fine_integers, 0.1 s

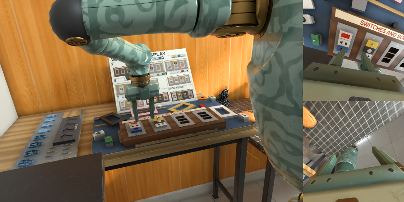R 465 -242 114, 0 0 -100, 0 -100 0, 110. L 240 482 100, 1 0 -100, 42 -91 0, 48. Base. Camera -437 348 408, 93 14 -34, 12 -99 -8
46514,-24203,11358,31408,19,12,11000,23998,48176,9981,30654,6740,107,4765,0,0,0

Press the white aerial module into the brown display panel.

46533,-24171,11319,31400,22,15,11000,23270,54324,9743,30410,8092,44,4765,16,20,-3
